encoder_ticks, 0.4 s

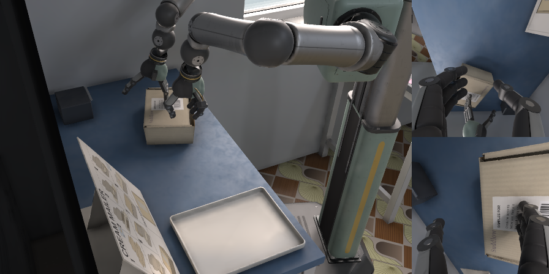R joints 97 25 -116 86 -59 -8 -30, 651 -152 912, 30 -1 -95, -95 -1 -30, 126, tips 0 -75 145, 23 74 146, 0 74 146, -23 75 146. L joints 113 34 -116 112 -58 7 8, 527 98 1015, 14 -21 -97, 93 35 6, 46, tips 0 32 145, 23 -31 147, 0 -31 147, -23 -31 147. Torso joints 776. Base. Camera 548 1230 1820, -6 -78 -62, -100 7 1
3147,2336,730,3023,1377,1956,1709,126,0,-75,145,23,74,146,0,74,146,-23,75,146,3331,2433,731,3322,1392,2130,2144,46,0,32,145,23,-31,147,0,-31,147,-23,-31,147,776,0,0,2048

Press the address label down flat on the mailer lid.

3150,2341,733,3035,1371,1953,1714,126,0,-75,145,23,74,146,0,74,146,-23,74,146,3330,2432,731,3320,1392,2131,2143,46,0,32,145,23,-31,147,0,-31,147,-23,-31,147,776,0,0,2048
